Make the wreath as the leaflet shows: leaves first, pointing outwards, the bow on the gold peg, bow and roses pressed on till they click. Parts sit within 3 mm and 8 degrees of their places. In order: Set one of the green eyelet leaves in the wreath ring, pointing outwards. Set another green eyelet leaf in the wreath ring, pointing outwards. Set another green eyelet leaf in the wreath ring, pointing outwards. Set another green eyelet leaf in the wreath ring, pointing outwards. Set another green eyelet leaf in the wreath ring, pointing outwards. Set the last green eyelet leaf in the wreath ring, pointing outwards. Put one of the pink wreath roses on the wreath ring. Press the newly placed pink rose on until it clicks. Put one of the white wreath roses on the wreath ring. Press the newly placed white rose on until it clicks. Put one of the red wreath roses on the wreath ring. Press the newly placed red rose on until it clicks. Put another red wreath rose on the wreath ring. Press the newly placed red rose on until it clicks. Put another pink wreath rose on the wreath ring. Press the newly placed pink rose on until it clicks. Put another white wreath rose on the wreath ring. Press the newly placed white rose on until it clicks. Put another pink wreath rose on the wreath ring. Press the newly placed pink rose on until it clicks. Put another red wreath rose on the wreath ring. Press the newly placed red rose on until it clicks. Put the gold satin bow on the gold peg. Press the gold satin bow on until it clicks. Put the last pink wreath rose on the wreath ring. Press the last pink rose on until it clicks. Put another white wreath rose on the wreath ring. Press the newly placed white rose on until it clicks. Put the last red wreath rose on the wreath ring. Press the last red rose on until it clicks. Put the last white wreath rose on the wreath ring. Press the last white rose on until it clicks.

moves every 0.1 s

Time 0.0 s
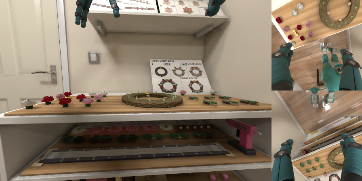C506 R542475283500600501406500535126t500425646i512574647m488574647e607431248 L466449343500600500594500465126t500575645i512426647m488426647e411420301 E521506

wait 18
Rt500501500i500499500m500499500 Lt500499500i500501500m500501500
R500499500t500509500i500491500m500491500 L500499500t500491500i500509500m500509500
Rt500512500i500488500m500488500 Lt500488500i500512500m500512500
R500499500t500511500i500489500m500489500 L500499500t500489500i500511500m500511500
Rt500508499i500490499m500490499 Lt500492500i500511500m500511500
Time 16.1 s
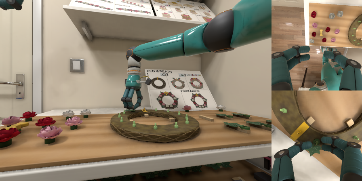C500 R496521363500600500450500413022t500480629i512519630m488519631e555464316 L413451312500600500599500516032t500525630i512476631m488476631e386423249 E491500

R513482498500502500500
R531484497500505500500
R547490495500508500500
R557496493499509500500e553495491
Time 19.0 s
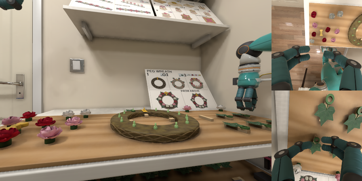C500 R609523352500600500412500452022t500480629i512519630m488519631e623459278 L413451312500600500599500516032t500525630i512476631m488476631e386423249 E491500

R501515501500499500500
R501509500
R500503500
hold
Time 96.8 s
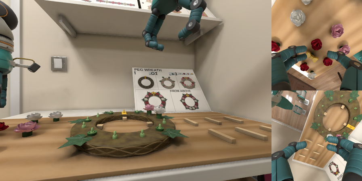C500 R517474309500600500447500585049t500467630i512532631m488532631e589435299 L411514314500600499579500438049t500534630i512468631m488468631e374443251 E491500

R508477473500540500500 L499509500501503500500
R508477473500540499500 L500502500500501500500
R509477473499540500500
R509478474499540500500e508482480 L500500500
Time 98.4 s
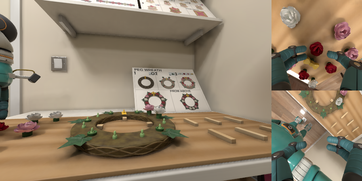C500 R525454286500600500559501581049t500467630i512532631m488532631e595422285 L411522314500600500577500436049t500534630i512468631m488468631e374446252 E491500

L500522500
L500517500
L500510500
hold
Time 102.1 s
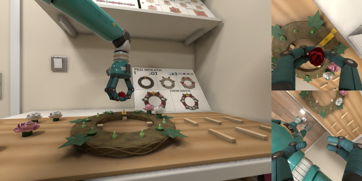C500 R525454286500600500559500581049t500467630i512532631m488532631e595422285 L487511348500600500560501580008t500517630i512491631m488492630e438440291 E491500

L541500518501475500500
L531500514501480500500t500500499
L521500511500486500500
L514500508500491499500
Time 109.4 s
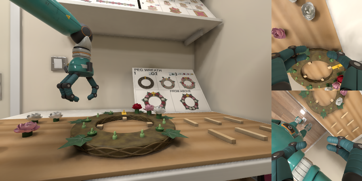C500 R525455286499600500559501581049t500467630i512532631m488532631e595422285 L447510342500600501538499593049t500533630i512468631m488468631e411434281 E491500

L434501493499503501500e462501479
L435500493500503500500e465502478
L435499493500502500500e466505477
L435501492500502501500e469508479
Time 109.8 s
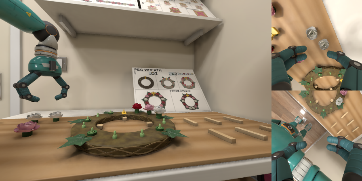C500 R525454286500600500559501581049t500467630i512532631m488532631e595422285 L422510339501600500541500591049t500534630i512468631m488468631e395435271 E491500

L434500493500503501500e473508480
L434500493e477509483
L436500493500502500500e480510485
L441503493500502500500e484510488
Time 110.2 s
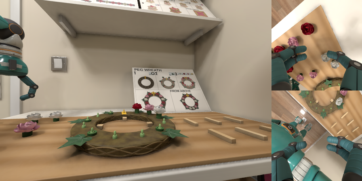C500 R525454286500600500559501581049t500467630i512532631m488532631e595422285 L390510336501600500545500589049t500534630i512468631m488468631e384439263 E491500

L450506494500502501500
L468510497
L484515499
L495510500
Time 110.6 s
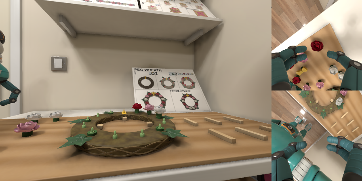C500 R525454286500600500559501581049t500467630i512532631m488532631e595422285 L377515335500600500546500589049t500534630i512468631m488468631e380443261 E491500

L499503500
hold
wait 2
L502507501500506500500
L502514501500510500500
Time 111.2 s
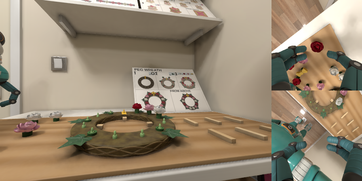C500 R525454286500600500559501581049t500467630i512532631m488532631e595422285 L378516335500600500549500587049t500534630i512468631m488468631e380444261 E491500

L502522501500508500500
L501526500
L500525500500501500500
L500521500
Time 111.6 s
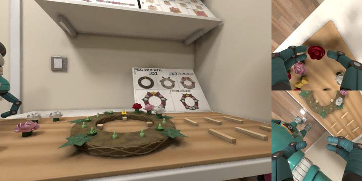C500 R525454286500600500559501581049t500467630i512532631m488532631e595422285 L378526335500600500556500583049t500534630i512468631m488468631e379448263 E491500

L500512500
L500504500
hold
hold
L500500500t500492500i500508500m500509500
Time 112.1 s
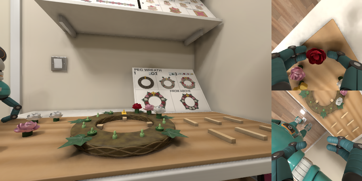C500 R525454286500600500559501581049t500467630i512532631m488532631e595422285 L378529335500600500556500583049t500533630i512468631m488468631e379449263 E491500

L500499500t500488500i500512500m500512500
Li500512500m500512500
Lt500489499i500512499m500513499
Lt500492500i500512500m500512500
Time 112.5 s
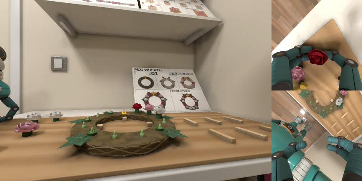C500 R525454286500600500559501581049t500467630i512532631m488532631e595422285 L378529335500600500556500583020t500520630i512482631m488482631e379449263 E491500

Lt500493500i500505500m500505500
Lt500494500i500505500m500505500
Lt500503499i500502499m500502499
Lt500501497i500505498m500505498
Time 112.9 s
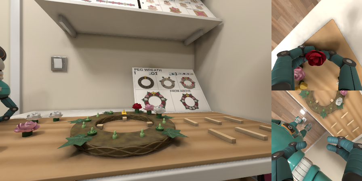C500 R525454286500600500559501581049t500467630i512532631m488532631e595422285 L378529335500600500556500583012t500516630i512488631m488488631e379449263 E491500

Lt500499497i500505498m500506498
Lt500496498i500505498m500506498
L500498500i500504499
L500491500t500496499i500504499m500504499
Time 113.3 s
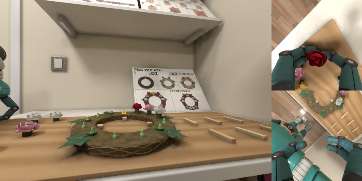C500 R525454286500600500559501581049t500467630i512532631m488532631e595422285 L378528335500600500556500583008t500516628i512491630m488491630e379449263 E491500

L501480500
L505465501500498500500t500495498i500504499m500504499e504485497
L513456503500495500500e508480498
L531467506499489500500t500496499e513482505
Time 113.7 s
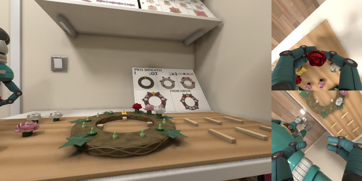C500 R525454286500600500559501581049t500467630i512532631m488532631e595422285 L382513336500600501550500586007t500516629i512492630m488492630e381443262 E491500

L547484508499484500500t500497499i500503499m500503499e516486511
L555494510500481500500t500498499e519488514
L558499511500479500500t500499499i500502499m500502499e522490517
L559500510500478499500t500499500e524491518
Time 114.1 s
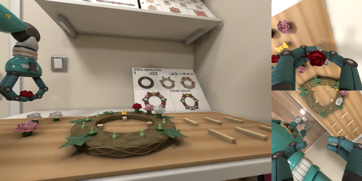C500 R525454286500600500559501581049t500467630i512532631m488532631e595422285 L407510340500600500523500597007t500516629i512492630m488492630e389438267 E491500

L558500510500478499500t500499500i500501500m500501500e528491520
L558501510500478500500
L558500511500479500500
L558500511500479500500t500499500
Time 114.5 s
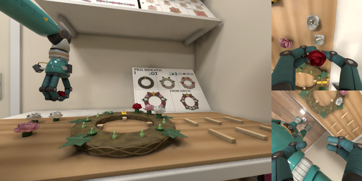C500 R525454286500600500559501581049t500467630i512532631m488532631e595422285 L429510344500600500495500600008t500516630i512492631m488492631e402434276 E491500

L558499511500478500500
L558499510500478499500e541497517
L558500510500479499500e544499516
L554500510500480500500
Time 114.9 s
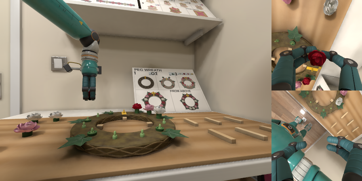C500 R525454286500600500559500581049t500467630i512532631m488532631e595422285 L458510349500600500460500592008t500517630i512492631m488492631e421434285 E491500

L549500509500482500500
L538500506501486500500
L527501504501490500500
L517500503500494499500
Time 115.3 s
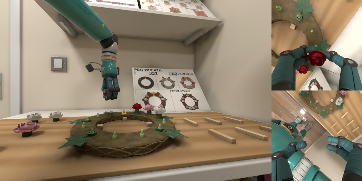C500 R525454286500600500559501581049t500467630i512532631m488532631e595422285 L473510351500600500443500582008t500517630i512492631m488492631e435436288 E491500

L510500502500496499500
L506500502
L504500501500499500500
hold
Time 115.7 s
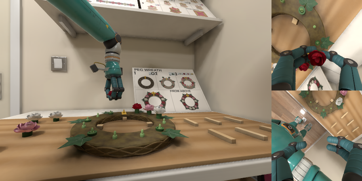C500 R525454286500600500559501581049t500467630i512532631m488532631e595422285 L476510352500600500440500580008t500517630i512492631m488492631e438437289 E491500

hold
hold
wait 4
L498506499
L497513499
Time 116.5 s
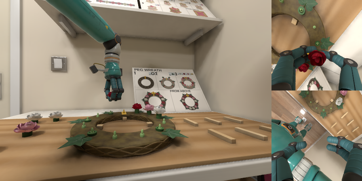C500 R525454286500600500559501581049t500467630i512532631m488532631e595422285 L475512352500600500440500580008t500517630i512492631m488492631e437437289 E491500

L497518498
L497519498
L497516499
L499511500
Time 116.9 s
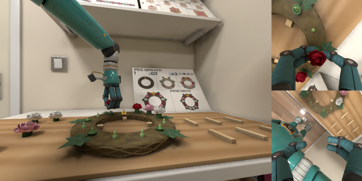C500 R525454286500600500559501581049t500467630i512532631m488532631e595422285 L474519351500600500440500580008t500517630i512492631m488492631e436440290 E491500

L500508500
L500507500
L500506500
L500504500
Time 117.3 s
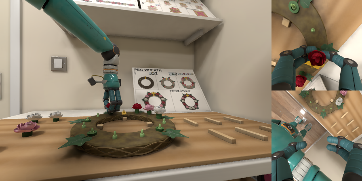C500 R525454286500600500559501581049t500467630i512532631m488532631e595422285 L474522351500600500440500580008t500517630i512492631m488492631e436441291 E491500

L500503500
hold
hold
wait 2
Lt500499500i500501500m500501500
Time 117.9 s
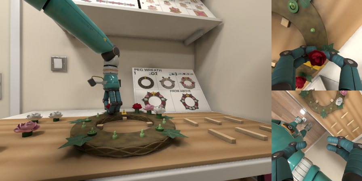C500 R525454286500600500559501581049t500467630i512532631m488532631e595422285 L474523351500600500440500580008t500517630i512492631m488492631e436441291 E491500

Lt500499500i500501500m500501500
Lt500502500i500498500m500498500
Lt500503500i500497500m500497500
Lt500505500i500495500m500495500
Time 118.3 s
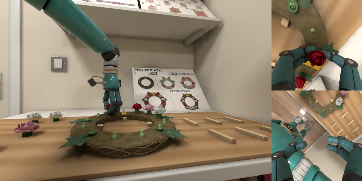C500 R525454286500600500559501581049t500467630i512532631m488532631e595422285 L474523351500600500440500580011t500518630i512490631m488491631e436441291 E491500

Lt500507500i500489500m500489500
Lt500513500i500482500m500482500
Lt500514502i500481500m500481500
Lt500509500
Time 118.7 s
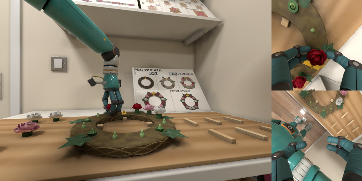C500 R525454286500600500559501581049t500467630i512532631m488532631e595422285 L474523351500600500440500580038t500530631i512474631m488475631e436441291 E491500

hold
hold
hold
hold
hold
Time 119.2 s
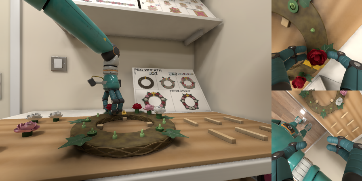C500 R525454286500600500559501581049t500467630i512532631m488532631e595422285 L474523351500600500440500580049t500534630i512467631m488468631e436441291 E491500

L500493500
L500485500
L500477500
L501474498
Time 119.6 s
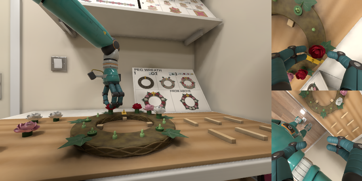C500 R525454286500600500559501581049t500467630i512532631m488532631e595422285 L474515351501600500440500580049t500534630i512467631m488468631e435439290 E491500

L506480492
L510490486e505485493
L511497485500500501500e505487493
L510500488
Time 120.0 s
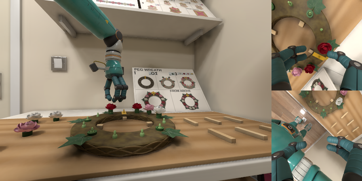C500 R525454286500600500559501581049t500467630i512532631m488532631e595422285 L478511346500600500440500580049t500534630i512467631m488468631e437433287 E491500

L506504493
L502507498
L500510500
L500511500
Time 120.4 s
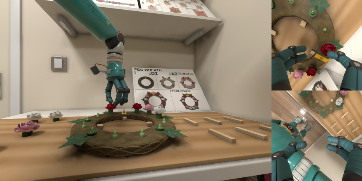C500 R525454286500600500559501581049t500467630i512532631m488532631e595422285 L479514345500600500440500580049t500534630i512467631m488468631e437433287 E491500

L500511500
L500512499t500500501
L500512499
Lt500500504
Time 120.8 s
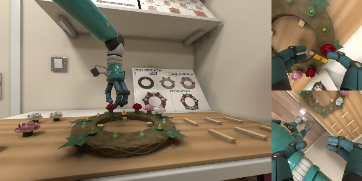C500 R525454286500600500559500581049t500467630i512532631m488532631e595422285 L479515345499600502440498580048t500533627i512467631m488468631e437433287 E491500

L501510498
Lt500501506
L501509498
L501501498t500502506
L500493497497501499500t500502506
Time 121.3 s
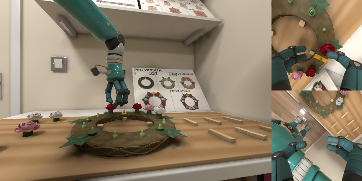C500 R525454286500600500559501581049t500467630i512532631m488532631e595422285 L479514345499600502440498580049t500533630i512467631m488468631e437433287 E491500

L496488494498507499500
L490485490499516499500t500500501
L484489483500526499500t500499498
L479497479500534500500t500499497
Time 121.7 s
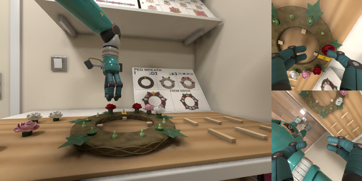C500 R525454286499600500559501581049t500467630i512532631m488532631e595422285 L475509340500600501460499592049t500534633i512467631m488468631e430429284 E491500

L477500477499538500500
L477500476499539500500t500500498e467495487
L477500475500540500500e468496486
L477500475500540500500e467499485
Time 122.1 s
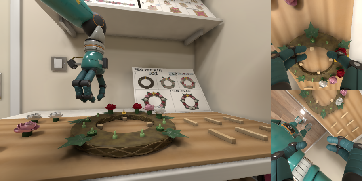C500 R525454286499600500559501581049t500467630i512532631m488532631e595422285 L465509330500600501518499598049t500534630i512467631m488468631e415427278 E491500

L476500476499539500500e467502485
L476500476499539500500e468503484
L477500476500539500500e469504483
L477500476500540500500e469506482
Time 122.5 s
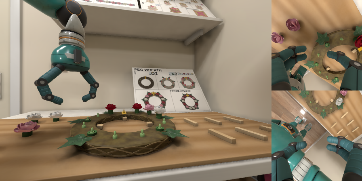C500 R525454286499600500559501581049t500467630i512532631m488532631e595422285 L454509319500600501570499571049t500534630i512467631m488468631e401428271 E491500

L476500476500540500500e470507481
L476501475499539500500e472508480
L477501475499539500500e473508478
L477500476500540500500
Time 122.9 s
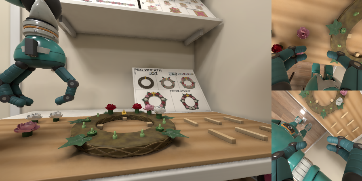C500 R525455286500600500559501581049t500467630i512532631m488532631e595422285 L444509308501600500598499519049t500534630i512467631m488468631e388432262 E491500

L477499476500540500500
L477501476500539500500
L479503478500536500500e480509476
L482506481499531501500
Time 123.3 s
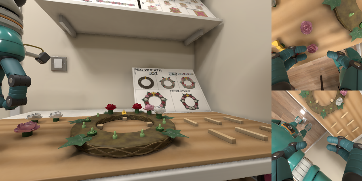C500 R525455286500600500559501581049t500467630i512532631m488532631e595422285 L434510298501600501593499462049t500534630i512467631m488468631e377437251 E491500

L488511488500520501500
L494516494500510500500
L498511498
L500504500
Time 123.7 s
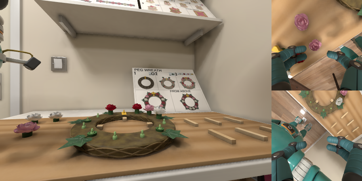C500 R525455286500600500559501581049t500467630i512532631m488532631e595422285 L431515294500600500583500444049t500534630i512467631m488468631e374440248 E491500

hold
hold
hold
L498508502
L497517503
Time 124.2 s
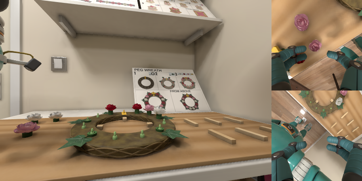C500 R525455286500600500559501581049t500467630i512532631m488532631e595422285 L430517295500600500583500444049t500534630i512467631m488468631e374440248 E491500

L498524502
L499526501
L500524500e502503507
L500519500e503503507
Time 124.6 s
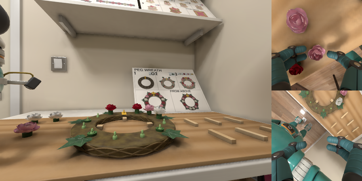C500 R525455286500600500559501581049t500467630i512532631m488532631e595422285 L430526295500600500583500445049t500534630i512467631m488468631e375443252 E491500

L500510500
hold
hold
hold
L500500499t500492500i500509500m500508500
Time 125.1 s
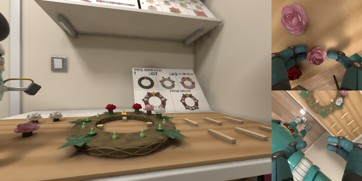C500 R525455286500600500559501581049t500467630i512532631m488532631e595422285 L430529296500600501583500445048t500533630i512468631m488468631e375443252 E491500

L500499499t500489500i500512500m500512500
Li500512500m500512500
Lt500489500i500512500m500512500
Lt500491500i500512500m500512500
